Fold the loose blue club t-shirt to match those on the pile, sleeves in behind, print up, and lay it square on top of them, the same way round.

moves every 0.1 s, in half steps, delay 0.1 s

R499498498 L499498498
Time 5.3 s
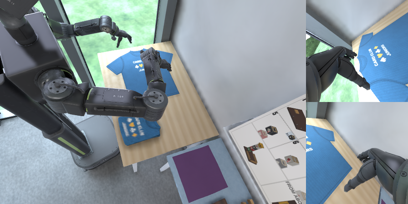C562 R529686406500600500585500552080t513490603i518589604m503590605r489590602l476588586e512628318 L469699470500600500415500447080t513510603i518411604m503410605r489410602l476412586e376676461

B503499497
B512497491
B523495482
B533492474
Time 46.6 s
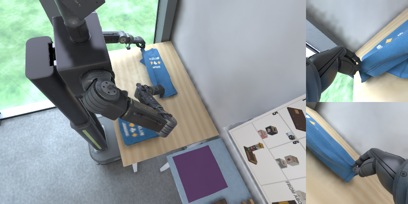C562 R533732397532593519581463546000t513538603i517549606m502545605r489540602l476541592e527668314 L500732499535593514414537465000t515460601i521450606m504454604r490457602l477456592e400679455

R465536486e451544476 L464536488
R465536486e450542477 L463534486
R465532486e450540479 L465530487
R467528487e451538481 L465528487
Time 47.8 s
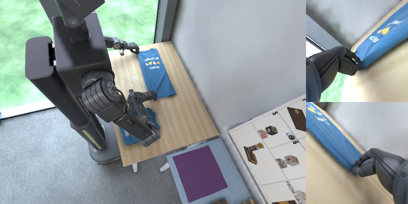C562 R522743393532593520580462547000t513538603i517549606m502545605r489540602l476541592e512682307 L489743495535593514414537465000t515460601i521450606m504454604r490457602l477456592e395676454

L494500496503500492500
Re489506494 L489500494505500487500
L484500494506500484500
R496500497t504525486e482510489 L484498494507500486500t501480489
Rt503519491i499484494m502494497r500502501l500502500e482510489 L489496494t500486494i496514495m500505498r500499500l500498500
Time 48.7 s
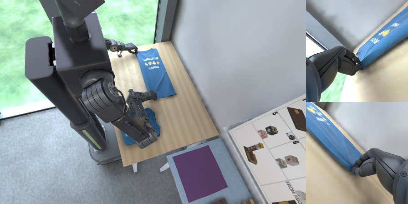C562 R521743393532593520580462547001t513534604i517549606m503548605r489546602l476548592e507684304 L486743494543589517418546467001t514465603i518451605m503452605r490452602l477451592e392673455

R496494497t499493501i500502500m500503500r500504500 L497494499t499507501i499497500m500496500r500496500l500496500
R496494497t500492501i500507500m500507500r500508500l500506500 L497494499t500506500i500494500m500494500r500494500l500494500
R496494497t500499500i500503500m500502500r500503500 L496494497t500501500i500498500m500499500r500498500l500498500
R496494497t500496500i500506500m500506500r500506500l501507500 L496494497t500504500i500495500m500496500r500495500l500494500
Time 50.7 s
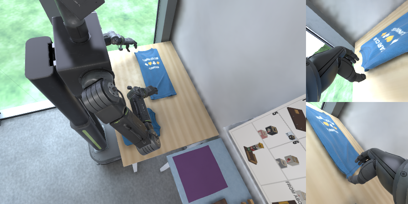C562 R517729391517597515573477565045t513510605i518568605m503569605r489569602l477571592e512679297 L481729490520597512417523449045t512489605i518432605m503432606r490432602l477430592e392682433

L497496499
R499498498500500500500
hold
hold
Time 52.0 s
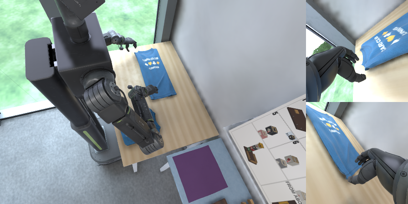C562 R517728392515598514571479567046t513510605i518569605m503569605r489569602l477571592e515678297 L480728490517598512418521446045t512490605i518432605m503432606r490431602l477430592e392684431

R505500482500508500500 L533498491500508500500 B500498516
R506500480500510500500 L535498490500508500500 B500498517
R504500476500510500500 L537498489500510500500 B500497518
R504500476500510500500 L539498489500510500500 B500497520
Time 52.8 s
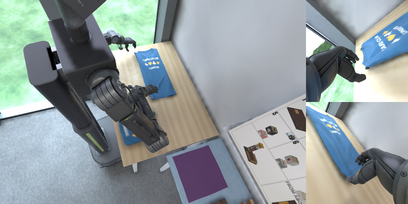C562 R516728392515598515571479567046t513510605i518569605m503569605r489569602l477571592e522677300 L479728490517598512418520446045t512490605i518432605m503432606r490431602l477430592e393687429

R507500472500512500500 L551498485500512500500 B500496523
R506500471500512500500 L551498487502512499500 B500497524
R505500469499514498500 L551498485502514499500 B500497524
R506498471499514498500 L551498487499514498500 B500496524
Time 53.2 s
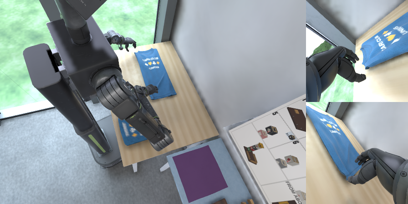C562 R516728392515598515570479568046t513510605i518569605m503569605r489569602l477571592e527677302 L479728490517598512419520445045t512490605i518432605m503432606r490431602l477430592e393689428

R507498472500514500500 L551498487499514498500 B501496524
R508500470500512500500 L552498484500514500500 B501496524
R508500470500512500500 L552498484500512500500 B500497524
R506500471500512500500 L551498485500512500500 B500497523
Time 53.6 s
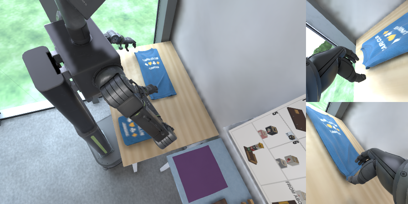C562 R517728392515598515571479568046t513510605i518569605m503569605r489569602l477571592e530676304 L479728490517598512419521446045t512490605i518432605m503432606r490431602l477430592e394689428

R503498472500512500500 L547498487500512500500 B500497522
R505500473500512500500 L548498489500512500500 B500496522
R507500472500512500500 L547498487500512500500 B500496521
R506500475500512500500e486504480 L545498488499512498500 B501497520
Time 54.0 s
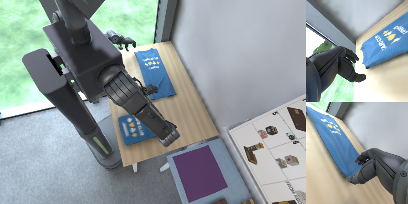C562 R516728392515598515570479568046t513510605i518569605m503569605r489569602l477571592e534676306 L479728490517598512419520445045t512490605i518432605m503432606r490431602l477430592e394690427

R506500475500512500500e479508474 L542498487499512498500 B501498519
R505498478499510498500e476510472 L537500489500510500500 B500497518
R503498479499510498500e476508472 L535498490502510499500 B500497517
R503500479502508499500e477506473 L533496489502508499500 B500498515
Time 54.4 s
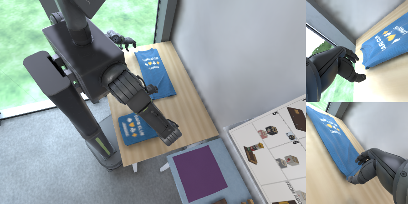C562 R517728392515598515571479568046t513510605i518569605m503569605r489569602l477571592e535677307 L479728490517598511419520446045t512490605i518432605m503432606r490431602l477430592e395691426

R504500480502508499500e477506475 L531498490500508500500 B500498514
R504500485500508500500e481506478 L528500494500506500500 B500498512
R503498488e483504482 L523500493500506500500 B500498510
R501500488500506500500e486504484 L522498494500506500500 B500499509
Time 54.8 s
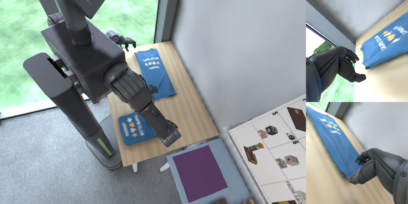C562 R516728392515598515571479567046t513510605i518569605m503569605r489569602l477571592e534678306 L480728490517598512419520446045t512490605i518432605m503432606r490431602l477430592e396692425

R501500488e488502488 L517498494 B500499508
R500500491e491502491 L511498495 B500499506
L507498497499502498500
R500498496500502500500 L505498497 B500500501
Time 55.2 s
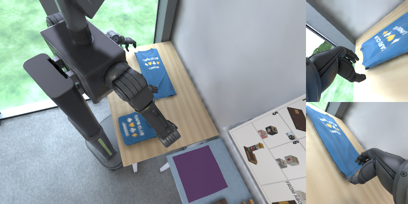C562 R516728392515598515571479567046t513510605i518569605m503569605r489569602l477571592e534678306 L480728490517598512418520446045t512490605i518432605m503432606r490431602l477430592e397692425

hold
hold
hold
R503498505500496500500 L501498493500498500500i500499500r500499500l500499500
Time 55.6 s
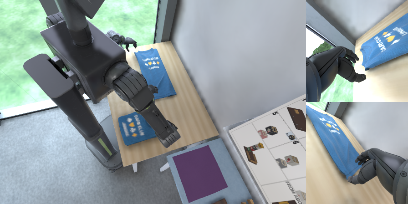C562 R517728392515598515571479567046t513510605i518569605m503569605r489569602l477571592e534678306 L480728490517598511418521446045t512490605i518432605m503432606r490431602l477430592e397692425

R508496512500494500500t500499500i500501500m500501500r500501500e502500499 L503496488498494501500t500501500m500499500
R513494518499490503500e502498499 L505496482498492501500
R515494524499488503500t500498500i500502500l500501500e504498500 L508496479498490501500t500502500i500498500m500498500r500498500l500499500
R518494529499484503500t500499500r500501500 L511496475496488502500
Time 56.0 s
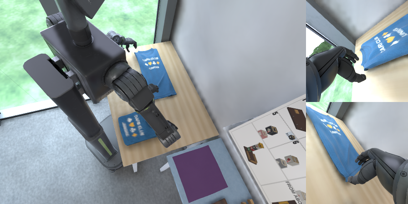C562 R518727394513598515569480570048t513509605i518570605m503570605r489570602l477571592e534678306 L481728488517598511420520443047t512491605i518431605m503431606r490430602l476428592e398693422

R521492536499482503500t500498500m500502500r500502500l500502500 L511496473496484502500t500502500i500498500m500498500r500498500l501498500
R526492541498480505500 L513496467496482502500
R527492545498478505500t500498500i499502500r500502500l500502500 L514496465495480503500t500502500i500498500m500498500r500498500l500498500e524510462
R529494548498476505500 L515496462495478504500i500499500l500499500e520508471
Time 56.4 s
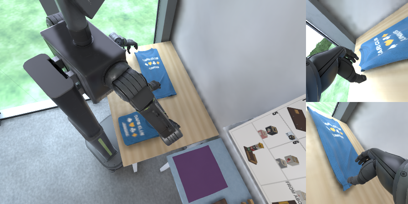C562 R521727400510598515562482576050t513508605i518571605m503571605r489572602l476573592e537677308 L483727484515598510425518437050t512492605i518429605m503429605r490429602l477426592e402694418

R529494553498474505500t500498500i500502500m500502500r500502500l500501500 L518496458495478503500t500502500i500498500m500498500r500498500l500499500e514504478
R532496558498472505500i500501500 L519496456495476503500e514504478
R532496560496470506500t500498500i500502500m500502500l501501500 L521496455495476503500t500502500i500498500m500498500r500498500l500499500e517504479
R532498564495470504500i500501500 L522496452495474503500r500499500e519504480
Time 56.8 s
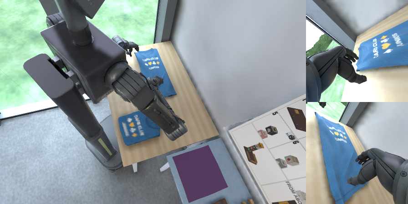C562 R526726408505599514551485585054t513506605i518573605m503573605r489573602l476575592e542674313 L486727477512599509433515427054t512494605i518427605m503427605r490427602l477425592e404695413

R533498566495470504500i500501500m500501500r500501500l500502499 L525498453495472503500r500499500l500499500e522504481
R532498569495468504500t500499500i500501500 L525498451494472501500t500501500i500499500e525504482
R532500569496468506500t500499500m500501500r500501500 L527498450494470501500t500501500m500499500r500499500l500499499e528504485
R530500570497468504500 L528498452494470501500e529504486
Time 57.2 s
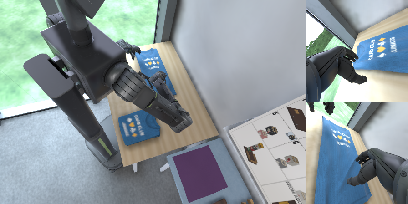C562 R531727419500599511536489593056t513505605i518574606m503574605r489574602l477574592e547671321 L490727470510599507445511417056t512495605i518426605m503426605r490426602l477424592e408696410

R529502568495468504500t500499500i500501500r500501500 L528498452494470501500t500501500i500499500l500499500e532502487
R528504569495468504500 L529502453494472501500e539502480
R528506569495468504500m500501500 L529506453493472499500r500499500l500499500e547502467
R525508568497470504500 L530510455493472499500e548500462
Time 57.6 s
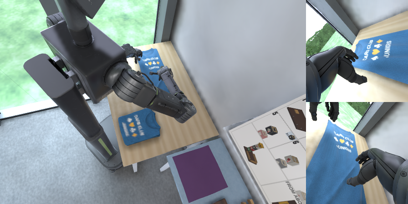C562 R536728432495600507517493598058t513504605i518575606m503574605r489575602l477574592e553666335 L495727461508600505461508408058t512496605i518425605m503425605r490425602l477423591e414697406

R523510569496470502500 L532512454493472499500e546498472
R522512565496472502500 L531516457494472501500e539498489
R521514563496474502500t500499500r500501500 L530518460494474501500t500501500m500499500e534498502
R519516560496476502500 L527520463496476500500e529498511
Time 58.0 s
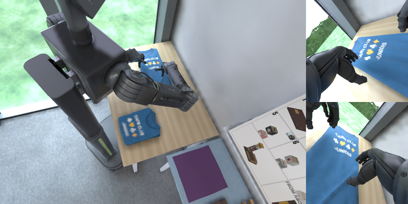C562 R540730442493600504500496600058t513504605i518575606m503575605r489575602l477574592e554661348 L501730454508600502476504403058t512496605i518425605m503425605r489424602l477423591e421697403

R518516558496476502500 L526520466495478498500e528498513
R514514553496478500500 L523518469495478498500e529496504
R512514550497480499500 L521518470495480498500e533496491
R509512542497482499500 L519516474497482499500e534494482
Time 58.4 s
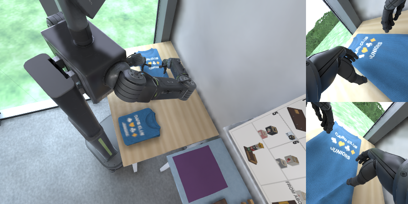C562 R543733451492600500488499599059t513503605i518575606m503575605r489576602l477574592e551659360 L505733449508600501488502401059t512497605i518425605m503424605r489424602l477423591e425696403

R508512536498484501500 L518514476497484499500e532494478
R505512531498486501500 L515512480497488499500e528494480
R503510525500490500500 L512510483497490499500
R500506515
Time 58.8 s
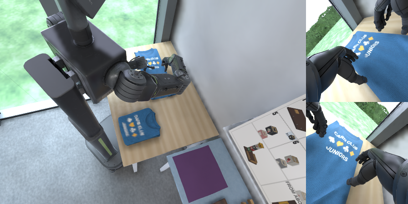C562 R544735456491600498480500598059t513503605i518575606m503575605r489576602l477574592e547660367 L508735446509600500495501400059t512497605i518425605m503424605r489424602l477423591e429695401

L502504495
R498500501499498498500 L499502498500498500500
L499500498
hold
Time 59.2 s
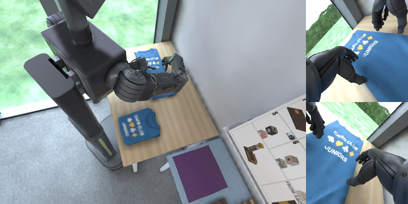C562 R544736457491600498478500598059t513503605i518575606m503575605r489576602l477574592e544661370 L508736445509600500497500400059t512497605i518425605m503424605r489424602l477423591e430695399

R497498499500500500500
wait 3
R496496500 L497500499
R496496502 L496500500
R496496502
hold
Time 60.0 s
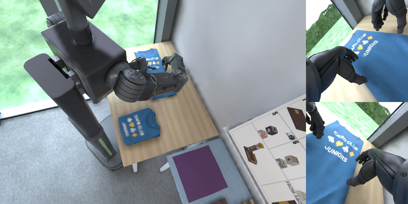C562 R544736458491600498478500598059t513503605i518575606m503575605r489576602l477574592e544661370 L508736445509600500497500400059t512497605i518425605m503424605r489424602l477423591e430695399

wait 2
R497502499 L497502499
R496506497 L497506499e499500512
R495514498 L498514501e497502517
R496520500 L496522502e495502522
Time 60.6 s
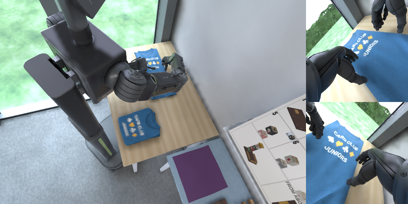C562 R544736458491600498478500598059t513503605i518575606m503575605r489576602l477574592e544661370 L508737445509600500497500400059t512497605i518425605m503424605r489424602l477423591e430695399

R496526500 L496528502e495502522
R496530500 L496530500e495502522
R495532498 L496530500e496500524
R496530500 L496530500e496500524
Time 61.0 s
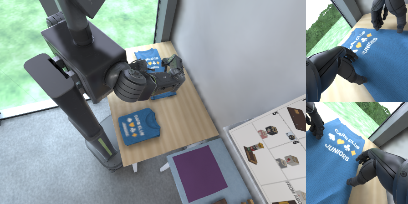C562 R543741458491600498478500598059t513503605i518575606m503575605r489576602l477574592e540664373 L508741446509600500497500400059t512497605i518425605m503424605r489424602l477423591e429696404

R496522500 L498524501e498500525
R496516497 L498518501e499500522
R496508497 Le500500518
Rm501500500
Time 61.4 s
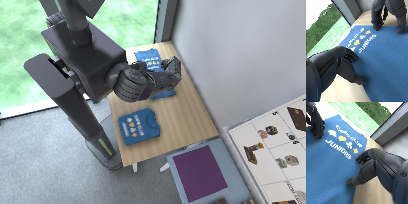C562 R543744458491600498478500598059t513503605i518575606m503575605r489576602l477574592e537665374 L508745446509600500497500400059t512497605i518425605m503425605r490424602l477423591e428695406

hold
hold
Rt500502500i500498500m500498501r500497500l500501500 Lt500498500i500502500m500502501r500502500l500502501
Rt500505500m500498500r500494500l500498500 Lt500495500i500503500r500506500l500506501
R499502498t501515500i500493500m500496500 Lt501487500i500507500m500504500r500506500e499500512
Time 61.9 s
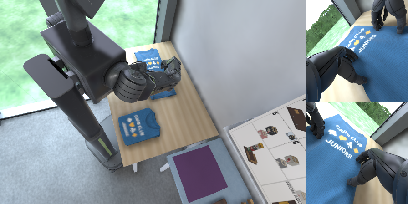C562 R543745458491600499478500598059t512503605i518574605m503575605r489575602l477574592e537665374 L508745446509600501497501400059t512497605i518426605m503425605r490425602l477424591e428695408

Rt502524497i500488499m500493499r500496500l500497500 Lt501479498i500511500m500506500r500506500l500505500
Ri500488499m500492499r500497500l500497500 Lt501483499m500507500r500505500l500503500
Rt501513498i500491499m500491500r500493500l500493500 Lt500491499i500507500m500508500r500507500l500506500
Rt500503499i500494499m500492500r500490500l500490500 Li500506499m500508500r500509500l500508500
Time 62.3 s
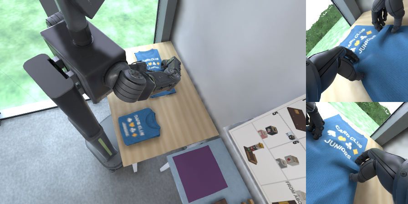C562 R543745458491600498478500598029t514524603i518564605m503568604r489569602l477570592e536665375 L508745446509600501497501400034t514479604i518435605m503429604r490432602l477431592e428695409

Rt499498501i500496500m500494501r500490500l500491500 Lt499501500m500507501r500508500l500508500
Rt499497501i500499501r500495500l500496500 Lt500502500i500502500r500504500l500504500
Rt499492502i500504501m500502501r500503500l500504500 Lt499506501i500496501m500499501r500497500l500497500
Rt499487502i500509501m500506501r500510500l500510500 Lt499511501i500492501m500495501r500491500l501493500
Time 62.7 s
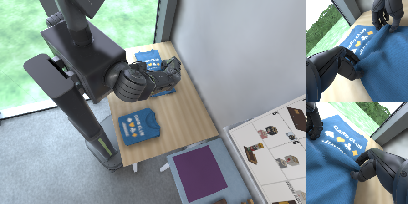C562 R543745458491600499478500598025t514524603i518560605m503563605r489559602l477561592e536665375 L508745446509600501497501400029t513479604i518439605m503436605r490440602l477439592e428695409

Rt499486501i500510500m500507500r500510500l500508500 Lt499511500i500491500m500494500r500490500l500490500
Rt499487500i500509500m500508500r500507500l500506499 Lt500510500i500492500m500494501
Rt500489499i500506499m500506500l500504499 Lt500508500i500493500m500495501r500495500
Rt500491500i500505500m500505501 Lt500506500i500495500m500495501
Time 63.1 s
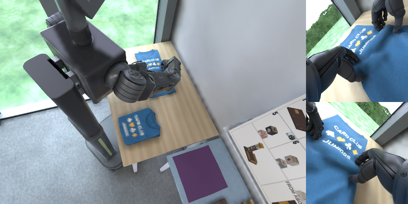C562 R543745458491600498478500598044t513512605i518569605m504568605r489569602l477570592e536665375 L508745446509600500497501400045t512489604i518432605m503432604r490431602l477429592e428695409

Rt500494500 Lr500497500
Rt500502500i500499500m500501500r500496500l500496500 Lt500496500i500501500m500499501r500505500l500504500
Rt500514499i500493500m500497500r500495500l500494500 Lt501486500i500506500m500503501r500507500l500506500
Rt501525497i500487499m500494499 Lt501476497i500511499m500506500
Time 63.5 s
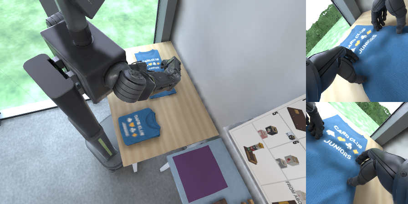C562 R543745458491600498478500598054t513505604i518572605m504571605r489570602l477572591e536665375 L508745446509600500497501400052t513494604i518429605m504430604r490429602l477429592e428695409

Rt502533493i500483498m500491499 Lt502472494i500514498m500507499
Rt502528492i500484497m500490499r500496500l500496500 Lt502476493i500515498m500510499r500505500l500504500
Rt501513496i500489498m500492499r500493500l500493500 Lt501490497i500509499r500507500l500506500
Rt500500501i500494500m500494501r500491500l500491500 L498502496t499501501i500504500m500507501r500507500l500507500
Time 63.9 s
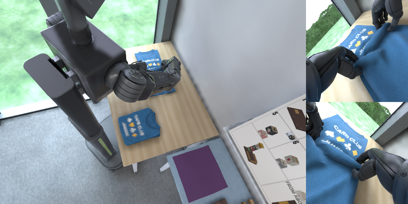C562 R543745458491600498478500598013t514535600i518557604m504563604r489565602l477566591e536665375 L508745446509600500497501400015t514467600i518442604m504436604r490436602l476435592e428696409

Rt499495503i500497500r500492500l500493500 Lt499506503i500501500r500507500l500507500
Rt499495502i500498500r500496500 Lt499506503r500504500l500504500
Rt499492502i500501500m500499500r500501500l500501500 Lt499508503i500498501m500500501r499500500l501500500
Rt499489502i500504501m500501500r500504500l500504500 Lt499510502i500496501m500499501r500496500l501496500
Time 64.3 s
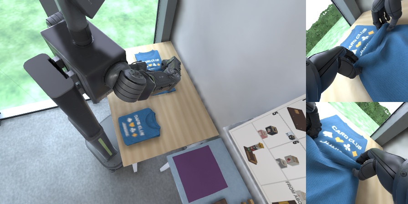C562 R543745458491600498478500598013t513531602i518554604m504559605r489555602l477557591e536665375 L508745446509600500497501400013t514470602i518445604m504442604r490445602l476443592e428695409

Rt499489502i500505501r500505500l500505500 Lt499510502i500495501m500498501l500495500
Rt499490502i500505501m500501501 Lt499509501r500496500
Rt500492502i500504501 Lt499507501i500496501m500498501r500497500
Rt500498501i500501501m500501501r500496500l500497500 Lt500499500i500499500r500503500l500505500
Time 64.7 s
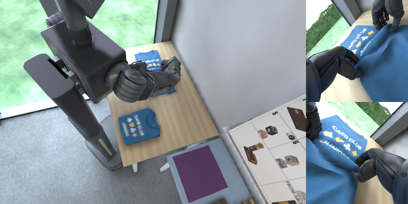C562 R543745458491600498478500598025t513522604i518558605m504560605r489560602l477562591e536665375 L508745446509600500497501400025t513479604i518442605m504441604r490441602l477439592e428695409

Rt501508499i500496500m500499500r500494500l500495500 Lt501491499i500503500m500500501r500505500
Rt501517496i500492498m500497499l500495500 Lt501484497i500506499m500502500
Rt502520494i500490497m500495499l500496500 Lt502481494i500509498m500504499
Rt502522491i499488496m500493498r500498500l500497500 Lt502477491i499512497m500506499r500502500l500502500
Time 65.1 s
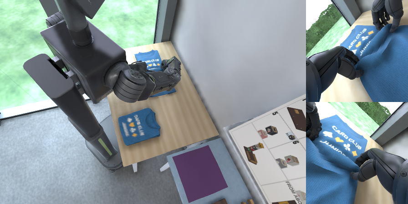C562 R543745458491600498478500598019t513525604i518556605m504559605r489555602l477558591e536665375 L508745446509600500497500400019t513474604i518443605m504442604r489444602l477443592e428695409

Rt502516493r500498500 Lt502484493m500506499r500503500
Rt502517492i499488496m500493498r500498500l500498500 Lt502484493i499511497m500506499l500502500
Rt502517492r500498500 Lt502483492i500513496m500506499r500503500l500503500
Rt502518492i500487496m500494499r500498500l500498500 Lm500506498r500503500
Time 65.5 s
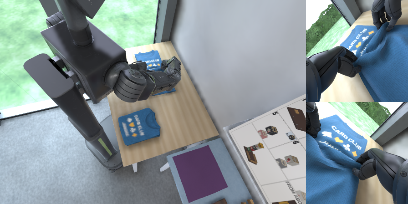C562 R543745458491600498478500598006t513535601i517553604m504555604r489552602l477554592e536665375 L508745446509600500497501400004t514463601i517447605m504446604r489447602l476446592e428695409

Rt503519491m500494499l500498500 Lt502482490i500514495m500507498r500503500l500503500
Ri500486495m500493498r500498500l500498500 Li499515495r500503500
Rt503520490i499485495m500492498r500498500l500498500 Lt502481490r500503500
Lm500507498l500501500
Rr500498500l500498500 Ll500501500
Rt503521489i500485494m500492497 Li500516494m500507498r500503499l500502500
Ri500484494 Lt503480489
hold
